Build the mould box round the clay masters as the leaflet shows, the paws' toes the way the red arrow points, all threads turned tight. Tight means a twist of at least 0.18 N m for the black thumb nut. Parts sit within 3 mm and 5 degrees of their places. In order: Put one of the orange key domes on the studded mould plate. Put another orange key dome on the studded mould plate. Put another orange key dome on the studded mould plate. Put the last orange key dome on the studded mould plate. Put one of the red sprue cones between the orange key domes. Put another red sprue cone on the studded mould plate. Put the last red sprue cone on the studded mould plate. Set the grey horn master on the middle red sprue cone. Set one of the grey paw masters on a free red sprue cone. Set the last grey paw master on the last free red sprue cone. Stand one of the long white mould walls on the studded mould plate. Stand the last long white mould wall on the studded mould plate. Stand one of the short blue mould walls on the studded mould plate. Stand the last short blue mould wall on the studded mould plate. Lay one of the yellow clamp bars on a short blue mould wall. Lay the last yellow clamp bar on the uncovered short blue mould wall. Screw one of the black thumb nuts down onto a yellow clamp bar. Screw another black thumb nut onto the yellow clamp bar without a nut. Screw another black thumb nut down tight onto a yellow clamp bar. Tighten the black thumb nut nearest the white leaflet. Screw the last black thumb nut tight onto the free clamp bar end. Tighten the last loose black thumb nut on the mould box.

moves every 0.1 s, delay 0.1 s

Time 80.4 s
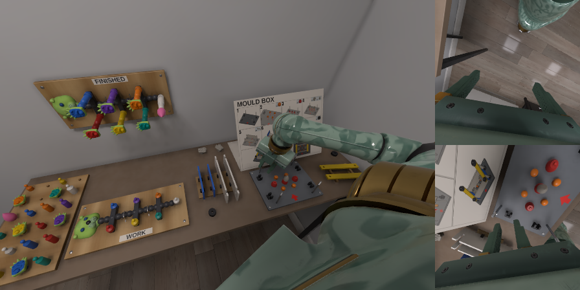C544 R538625346488598513567518428056e608568307 L382615203500600501547501412110e391509153 E464544

R449497518496542511500e462537521
R448495521494545510500e452537523
R450493523492546509500e448530524
R453492525492547509500e448522523
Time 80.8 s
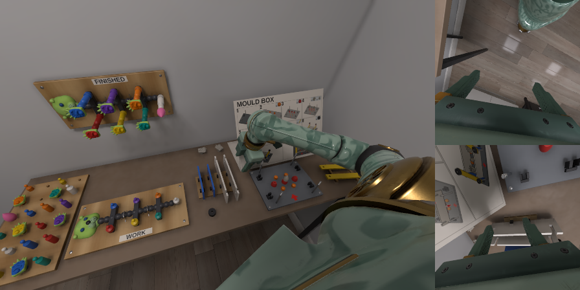C544 R517624355483597517507519402061e588582317 L382615203499600501547501412110e391509153 E464544

R455492528492547509500e448514521
R456494530491547509500e447509519
R458500532492545508500e447507514
R461507533493544508500e449506510
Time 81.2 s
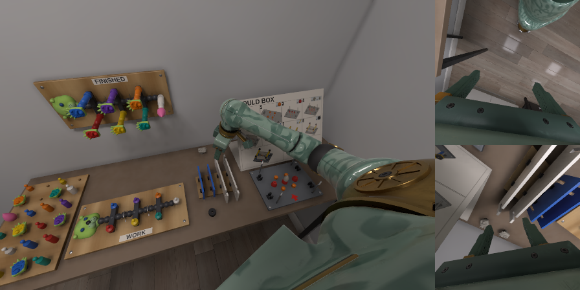C544 R500621366483597517447505415061e571586324 L382615203499600501547501412110e391509153 E464544

R466517533493541508500e453506504
R473527531494536507500
R482529525496528505500
R490525518497520504500
